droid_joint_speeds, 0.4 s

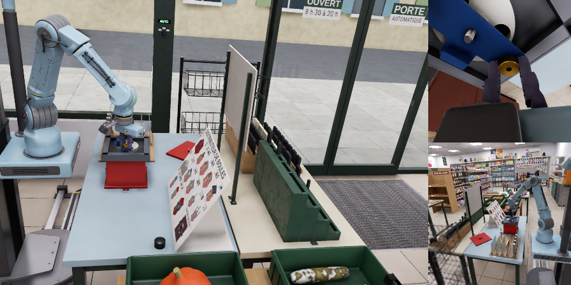R joints 59 21 31 118 -29 52 -85, 405 -231 984, 0 0 -100, 79 -61 0, 22. Torso joints 501. Base. Camera 433 -1578 1625, 22 88 -42, 98 -20 9

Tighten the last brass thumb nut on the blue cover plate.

[-0.44, -0.04, -0.49, -0.03, 0.25, -0.04, 1.85, 0.99, 0.000, 0.000, 0.000, 0.000]
